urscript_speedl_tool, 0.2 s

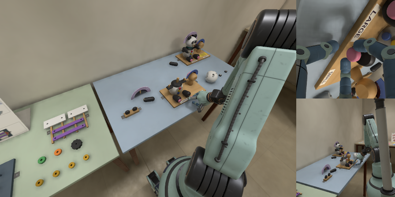R 307 640 492, -32 79 52, -41 -61 68, 26, tips 0 -20 146, 19 11 146, -18 10 146. Base. Head -31 52. Camera 675, 0 79 62, 100 0 0

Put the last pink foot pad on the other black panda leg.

speedl(in_tool([-0.003, 0.008, 0.006, 0.00, 0.00, 0.00]), a=5)
rq_move(211)
set_thumb([0.000, 0.000, 0.000])
set_index([0.000, 0.000, 0.000])
set_middle([0.000, 0.000, 0.000])
set_base([0.000, 0.000, 0.00])
set_head([0.00, 0.00])
